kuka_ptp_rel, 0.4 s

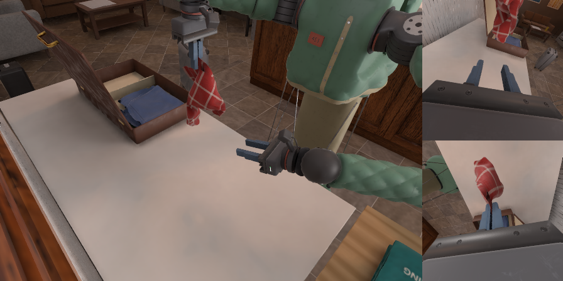R joints 103 39 -83 106 104 -101 -20, 721 -103 428, 0 0 -100, 100 -1 0, 2. L joints 55 56 -64 117 120 -32 -51, 703 83 231, 17 -95 -27, -99 -17 0, 40. Torso joints 684. Base. Camera 1146 394 736, -52 -53 -67, -72 69 1

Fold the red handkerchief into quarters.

R: PTP_REL {A1 0.01, A2 0.26, A3 0.09, A4 0.16, A5 0.07, A6 -0.10, A7 -0.07}
R: GRIP(0.0)
L: PTP_REL {A1 0.20, A2 -0.21, A3 -0.17, A4 -0.01, A5 -0.32, A6 0.11, A7 0.38}
